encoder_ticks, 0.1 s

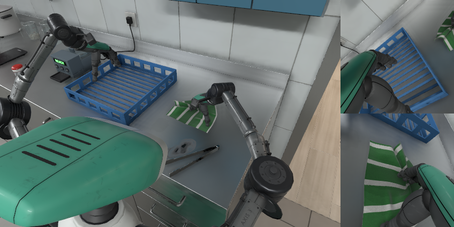R joints 113 15 -85 63 101 -61 -17, 667 57 13, 1 2 -100, 46 89 2, 96, tips 15 -9 123, 21 106 124, 4 106 125, -13 107 122, -28 104 102. L joints 150 74 -84 101 93 -100 28, 491 356 245, 0 0 -100, -100 0 0, 96, tips 15 12 123, 21 -106 124, 4 -106 125, -13 -107 122, -28 -104 102. Torso joints 105. Camera 34 -266 652, 60 45 -66, 55 -83 -7
3332,2217,1084,2760,3195,1359,1857,96,15,-9,123,21,106,124,4,106,125,-13,107,122,-28,104,102,3753,2893,1093,3203,3107,915,2361,96,15,12,123,21,-106,124,4,-106,125,-13,-107,122,-28,-104,102,105

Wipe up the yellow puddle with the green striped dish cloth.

3329,2217,1082,2758,3194,1360,1857,96,15,-8,123,21,106,124,4,105,125,-13,107,122,-28,104,102,3753,2892,1093,3201,3107,916,2361,96,15,12,123,21,-106,124,4,-106,125,-13,-107,122,-28,-104,102,105
